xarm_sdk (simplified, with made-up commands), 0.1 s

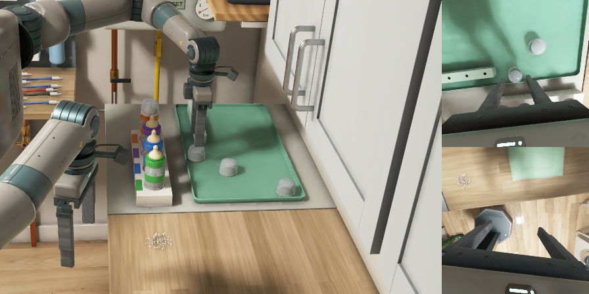R 375 -281 183, 0 0 -100, 0 -100 0, 128. L 521 361 78, -1 0 -100, 29 -96 0, 61. Base. Camera 715 -1343 1052, -6 86 -51, 99 12 8
right.set_servo_cartesian([375.2, -281.1, 183.1, -180.0, 0.1, 0.0])
right.set_gripper_position(850)
left.set_servo_cartesian([520.6, 361.2, 78.1, -179.9, 0.4, 16.7])
left.set_gripper_position(403)
base.move(0.0, 0.0, 0.0)

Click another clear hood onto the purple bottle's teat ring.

right.set_servo_cartesian([375.0, -281.0, 183.0, -180.0, 0.2, 0.0])
left.set_servo_cartesian([522.0, 361.4, 75.4, -180.0, -0.1, 16.7])
base.move(-0.1, -0.2, 0.0)
